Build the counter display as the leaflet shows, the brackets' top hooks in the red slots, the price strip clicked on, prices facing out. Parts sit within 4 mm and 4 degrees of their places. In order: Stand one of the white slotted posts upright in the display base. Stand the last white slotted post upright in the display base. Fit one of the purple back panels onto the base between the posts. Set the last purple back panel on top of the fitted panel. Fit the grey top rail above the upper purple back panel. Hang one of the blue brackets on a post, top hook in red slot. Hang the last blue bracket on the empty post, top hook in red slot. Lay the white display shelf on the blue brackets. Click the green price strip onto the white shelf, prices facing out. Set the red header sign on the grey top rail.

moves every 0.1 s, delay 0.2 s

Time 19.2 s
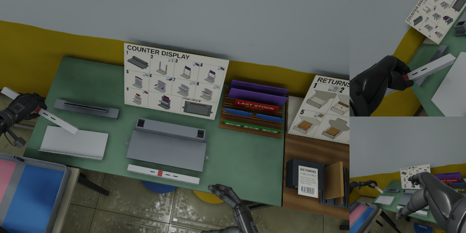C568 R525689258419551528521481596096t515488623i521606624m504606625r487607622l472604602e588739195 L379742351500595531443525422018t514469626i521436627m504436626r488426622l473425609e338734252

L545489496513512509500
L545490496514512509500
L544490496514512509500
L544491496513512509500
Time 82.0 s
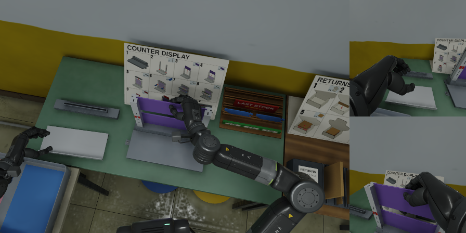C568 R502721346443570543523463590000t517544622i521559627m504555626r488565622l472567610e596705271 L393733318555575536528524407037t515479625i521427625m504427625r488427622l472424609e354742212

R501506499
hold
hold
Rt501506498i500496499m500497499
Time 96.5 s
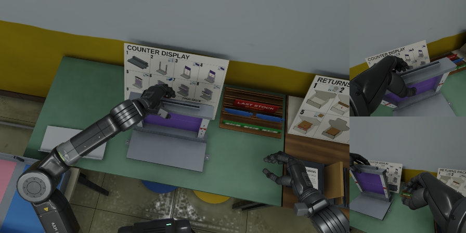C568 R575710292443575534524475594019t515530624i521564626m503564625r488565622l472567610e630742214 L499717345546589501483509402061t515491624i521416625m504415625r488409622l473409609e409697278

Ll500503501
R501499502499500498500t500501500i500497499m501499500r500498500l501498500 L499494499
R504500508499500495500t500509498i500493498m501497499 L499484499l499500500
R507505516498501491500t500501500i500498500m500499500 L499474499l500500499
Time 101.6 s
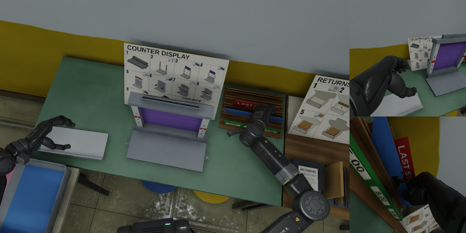C568 R605779359565575512503481598000t515541624i520554625m504555627r488563622l473565610e615736262 L411732323565575510487524404061t515491624i521416625m504415625r488415622l472413609e355736227

hold
hold
R500492499
R500485499
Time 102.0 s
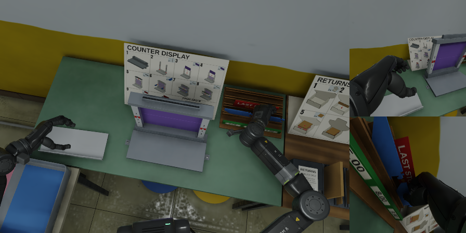C568 R605779359565575512503481598000t515541623i519554624m503554626r488563622l473565610e615736262 L411732323565575510487524404061t515491624i521416625m504415625r488415622l472413609e355736227

R500480499
R500479499
R501476499
R501474499e498489501
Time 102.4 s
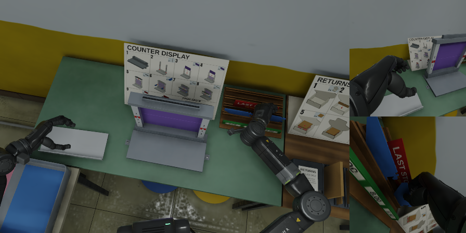C568 R605775359565575512503481598000t515541623i519554624m503554626r488563622l473565610e615735262 L411732323565575510487524404061t515491624i521416625m504415625r488415622l472413609e355736227

R500477499
R500481499
R500489499
hold
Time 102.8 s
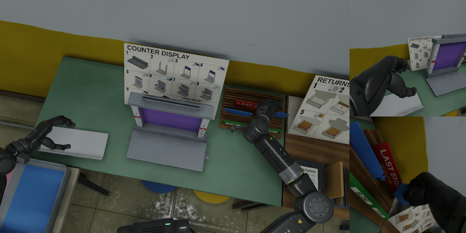C568 R605764359565575512503481598000t515541623i519553624m503554626r488563622l473565610e615731262 L411732323565575510487524404061t515491624i521416625m504415625r488415622l472413609e355736227

hold
hold
R498495491
R494490481
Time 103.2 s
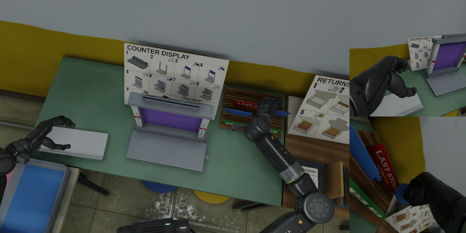C568 R605763359565575512503481598000t515541623i519553624m503554626r488563622l473565610e615731262 L411733323565575510487524404061t515491624i521416625m504415625r488415622l472413609e355736227

R489484471
R483481465
R474480462
R466479462e500488497
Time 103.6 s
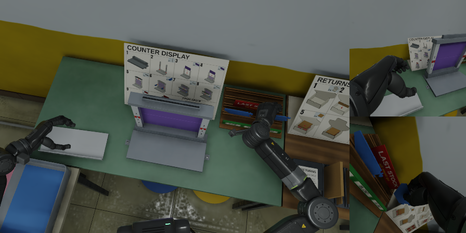C568 R601758349565575513503481598000t515541623i519553624m503554626r488563622l473565610e618730257 L411732323566575510487524404061t515491624i521416625m504415625r488415622l472413609e355736227

R460479464
R456479467499500500500
R453481471499495500500
R451482473499490500500
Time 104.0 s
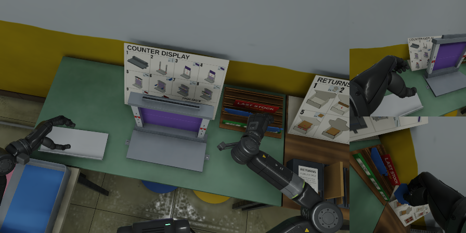C568 R588750336565575513503480598000t515541623i519553624m503554626r488563622l473565610e618726256 L411732323566575510487524404061t515491624i521416625m504415625r488415622l472413609e355736227

R450484476499486499500e489485511
R448485478499482499500e486482511
R446486480499481499500e484482513
R446487482499481499500e482483515
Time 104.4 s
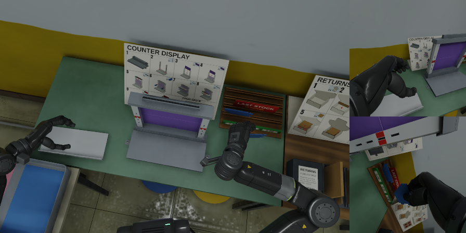C568 R567744326563574523487481597000t515541623i519553624m503554626r488563622l473565610e613721261 L411733323566575510487524404061t515491624i521416625m504415625r488415622l472413609e355736227

R445488484498480499500
R446489486498480499500
R446490487499480499500
R446491488499480500500e475486516
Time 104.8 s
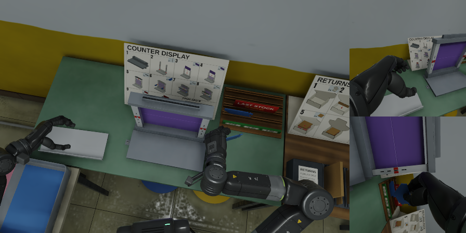C568 R541738320554574540457484589000t515541623i519553624m503554626r488563622l473565610e604713269 L411733323566575510487524404061t515491624i521416625m504415625r488415622l472413609e355736227

R446493490499480500500
R445493491499480499500
R445496493499480499500
R446497495500481500500e472496517
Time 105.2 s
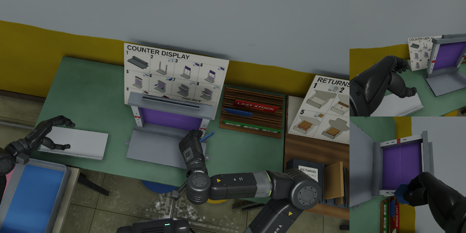C568 R518736316542574553433486573000t515541623i519553624m503554626r488563622l473565610e592707276 L411732323566575510487524404061t515491624i521416625m504415625r488415622l472413609e355736227

R446498497500480500500e470498516
R446499498500480499500e470500516
R446503500499480499500e469505517
R447507503499480500500e470509516
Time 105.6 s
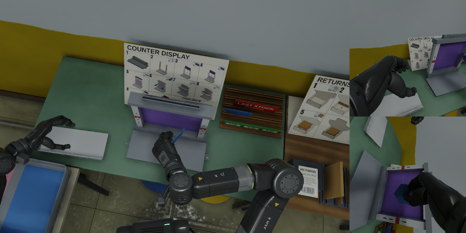C568 R497735316529574561417487555000t515541623i519553624m503554626r488563622l473565610e583706281 L411732323566575510487524404061t515491624i521416625m504415625r488415622l472413609e355735227

R448511506500480500500e472511515
R452516509500481499500
R462520512500483500500
R475524513500485500500
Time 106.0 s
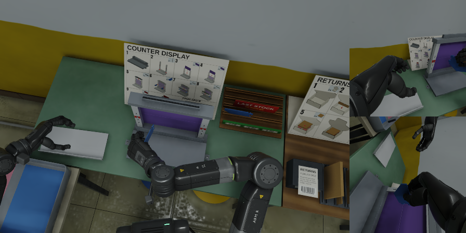C568 R471740318511574566404490527000t515541623i519553624m503554626r488563622l473565610e568710289 L411733324566575510487524404061t515491624i521416625m504415625r488415622l472413609e355736227

R487523513500488500500
R495518510500492500500
R500509505500496500500
hold
